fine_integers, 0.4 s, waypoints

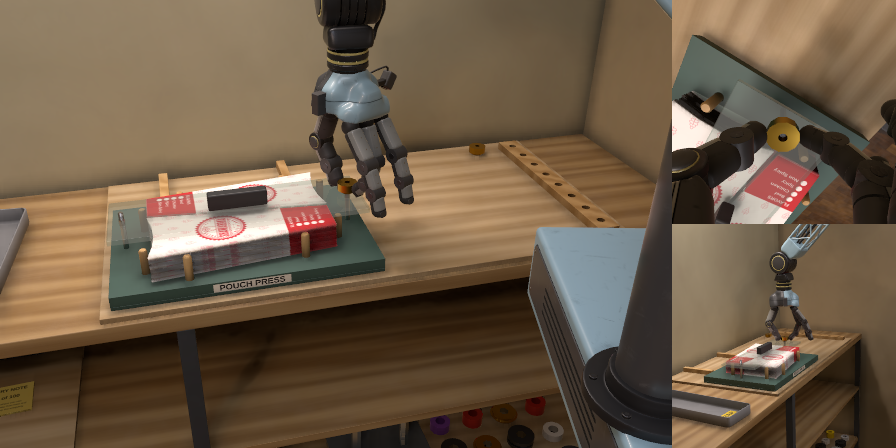R 568 427 104, 0 0 -100, -70 -71 0, 27, tips 0 -27 176, 30 95 176, 0 23 178, -30 96 176. Camera -432 396 582, 87 4 -49, 4 -100 -1
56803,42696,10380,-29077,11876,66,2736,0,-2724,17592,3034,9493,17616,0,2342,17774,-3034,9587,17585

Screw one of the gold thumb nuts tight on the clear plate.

56826,42639,10357,-27730,14764,55,3159,0,-3019,17605,3034,9476,17640,0,2655,17784,-3034,9576,17576
